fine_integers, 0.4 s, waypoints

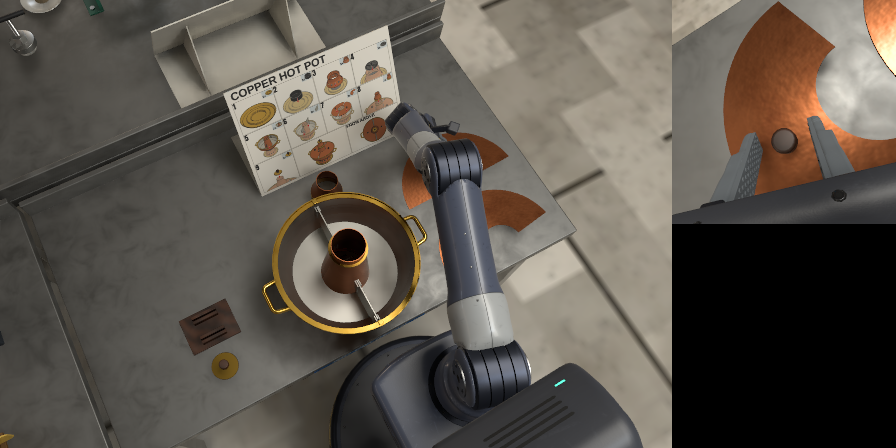R 595 -289 780, -16 -56 -81, -96 27 0, 44. Base. Camera 56 339 2195, 32 -19 -93, -45 -89 3
59528,-28892,78002,15637,-20726,5088,4396,0,0,0

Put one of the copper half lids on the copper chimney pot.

59534,-28848,77694,15652,-20726,5096,4396,1,17,-1
